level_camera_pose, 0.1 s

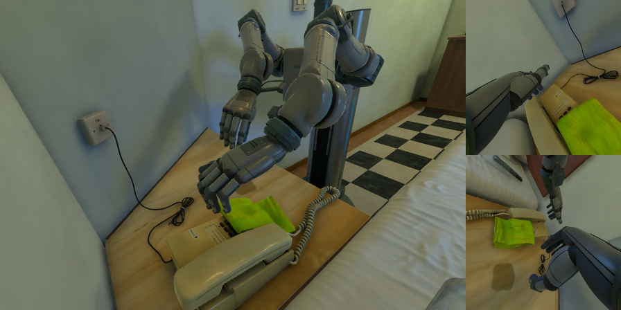R -3 250 515, -24 97 -11, -28 -18 -94, 59, tips 15 10 122, 21 85 123, 4 85 123, -13 82 120, -28 83 106. L -26 265 303, -24 97 -6, 91 24 35, 0, tips 65 -96 80, 23 -88 110, 5 -92 116, -14 -87 111, -33 -77 96. Camera 404, -5 49 87, 100 9 0
R499563379476597489472482406059t500500500i500500500m500500500r500500500l500500500 L493566326476597494591524535000t500500500i500500500m500500500r500500500l500500500

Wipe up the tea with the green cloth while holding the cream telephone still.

R501565375470594486485480403060m500501500r500503500l500504499 L494566325476597494591524535000t499500500
